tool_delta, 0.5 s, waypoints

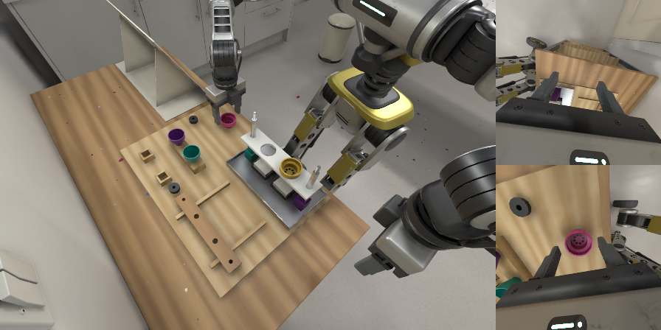R -50 543 561, 0 100 0, 76 0 65, 70. L 221 387 101, -1 100 0, -77 0 -64, 72. Base. Camera 1398, 2 83 56, 100 -3 0

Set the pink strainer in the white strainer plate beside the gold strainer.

R499502516 L500500500500500500500 B500500500
